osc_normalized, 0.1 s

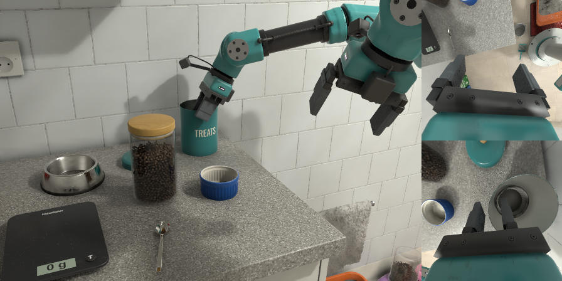R 873 -256 1038, 46 19 -87, 38 -92 0, 32. L 569 112 1177, 32 -29 -90, -95 -11 -30, 94. Camera 680 726 1374, 16 -91 -38, -99 -17 0

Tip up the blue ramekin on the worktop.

[0.000, 0.000, 0.000, 0.000, 0.000, 0.000, 0.31, 0.000, 0.000, 0.000, 0.000, 0.000, 0.000, -1.00]
